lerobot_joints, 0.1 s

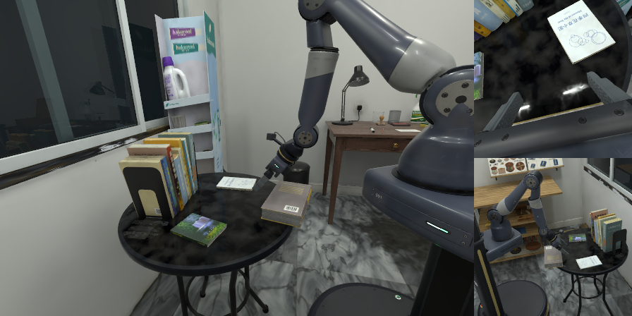R joints 57 56 115 -20 -30 5, 332 -347 74, 47 -41 -78, -66 -76 0, 110. Torso joints 501. Base. Camera 589 306 390, -24 -92 -31, -96 26 -4
{"j1.pos": 56.9, "j2.pos": 55.9, "j3.pos": 115.5, "j4.pos": -20.1, "j5.pos": -30.3, "j6.pos": 5.1, "grip.pos": 100, "t1.pos": 501.0, "forward.pos": 0.0, "left.pos": 0.0, "turn_left.pos": 0.0}

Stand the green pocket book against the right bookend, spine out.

{"j1.pos": 46.8, "j2.pos": 57.4, "j3.pos": 114.9, "j4.pos": -6.4, "j5.pos": -35.8, "j6.pos": 1.9, "grip.pos": 100, "t1.pos": 500.9, "forward.pos": 0.1, "left.pos": 0.0, "turn_left.pos": 0.0}
